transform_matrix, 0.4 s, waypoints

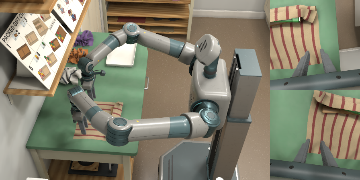R 686 -52 855, -4 0 -100, 1 100 0, 36. L 687 171 853, -4 0 -100, 1 100 0, 36. Base. Camera 289 1256 2195, 8 -72 -69, -100 -10 -2
right matrix: -0.999 0.008 -0.039 0.686 0.008 1.000 -0.002 -0.052 0.039 -0.002 -0.999 0.855; gripper: 0.036
left matrix: -0.999 0.005 -0.042 0.687 0.005 1.000 0.004 0.171 0.042 0.004 -0.999 0.853; gripper: 0.036
base: 0.000 0.000 0.000

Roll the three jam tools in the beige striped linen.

right matrix: -1.000 0.005 0.001 0.723 0.005 1.000 0.003 -0.053 -0.001 0.003 -1.000 0.840
left matrix: -1.000 0.006 -0.002 0.724 0.006 1.000 0.005 0.171 0.002 0.005 -1.000 0.839
